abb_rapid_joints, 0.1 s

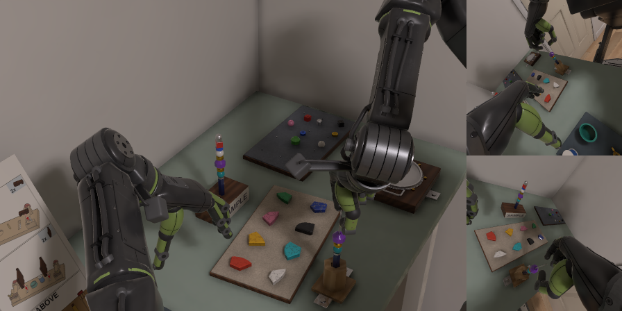R joints 129 14 -111 131 103 -94 162, 319 -98 146, 0 0 -100, 57 -82 -1, 14, tips 18 27 107, 18 67 108, 6 44 73, -10 41 64, -22 40 58. L joints 85 24 -73 71 116 -89 -66, 495 55 137, -2 0 -100, 42 91 -1, 96, tips 15 12 123, 21 -106 124, 4 -106 125, -13 -107 122, -28 -104 102. Torso joints 332. Base. Camera 65 609 789, 44 -69 -57, -86 -52 -3
T_ROB_R: MoveAbsJ [129.4,13.7,-110.8,131.1,103.2,-94.2,161.6], vmax, fine, tool0;
T_ROB_R: g_MoveTo 13.5;
T_ROB_R: Set_thumb [17.6,26.8,106.8];
T_ROB_R: Set_index [17.9,67.0,107.7];
T_ROB_R: Set_middle [6.1,43.7,73.5];
T_ROB_R: Set_ring [-9.6,41.0,64.1];
T_ROB_R: Set_little [-21.9,40.0,58.2];
T_ROB_L: MoveAbsJ [85.3,24.2,-73.1,70.8,116.0,-88.9,-66.0], vmax, fine, tool0;
T_ROB_L: g_MoveTo 96.0;
T_ROB_L: Set_thumb [15.1,12.0,123.1];
T_ROB_L: Set_index [21.1,-105.7,124.2];
T_ROB_L: Set_middle [4.0,-106.2,125.3];
T_ROB_L: Set_ring [-12.5,-106.9,121.6];
T_ROB_L: Set_little [-28.1,-104.4,102.2];
Set_torso [332.3];
Set_base [0.0,0.0,0.0];

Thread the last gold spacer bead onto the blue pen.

T_ROB_R: MoveAbsJ [132.4,17.1,-108.6,129.4,106.0,-96.9,156.2], vmax, fine, tool0;
T_ROB_R: Set_thumb [17.6,26.9,106.8];
T_ROB_R: Set_index [16.9,67.0,107.7];
T_ROB_R: Set_ring [-9.6,41.0,64.9];
T_ROB_R: Set_little [-21.7,40.0,57.8];
T_ROB_L: MoveAbsJ [85.3,24.1,-73.1,70.6,116.0,-88.9,-66.0], vmax, fine, tool0;
Set_base [0.1,0.1,0.0];
